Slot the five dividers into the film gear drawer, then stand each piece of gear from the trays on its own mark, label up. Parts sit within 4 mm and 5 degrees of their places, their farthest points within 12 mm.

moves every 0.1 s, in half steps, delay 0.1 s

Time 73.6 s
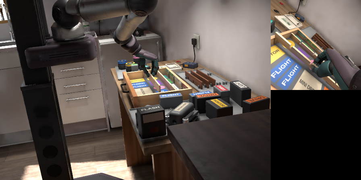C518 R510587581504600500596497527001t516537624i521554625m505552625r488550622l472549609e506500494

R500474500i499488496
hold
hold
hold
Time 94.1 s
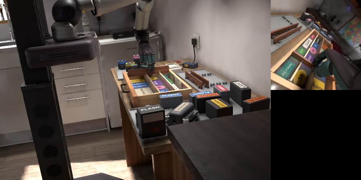C518 R513588610500600491516491402002t514537625i523554625m506554625r490542559l478540554e513490570

hold
R497500497499500498500
hold
hold
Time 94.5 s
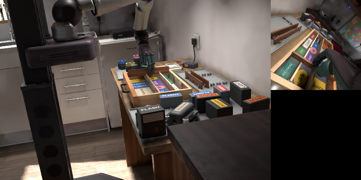C518 R513588610501600491516490402002t514537625i523554625m506554625r490542559l478540554e513490570

R498498499
hold
Rt501510497
Rt502518494i499492497m500492497
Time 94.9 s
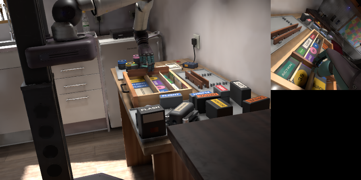C518 R513588610502600490516490402002t514537625i523554625m506554625r490542559l478540554e513490570

R499500498501500498500t503526489i498488495m499488494r500501499l500501499
Rt503527489i497487495r499501498l500501498
R499502496501500496500t503526489
R497508497502500491500m499488494r500501498l500501498
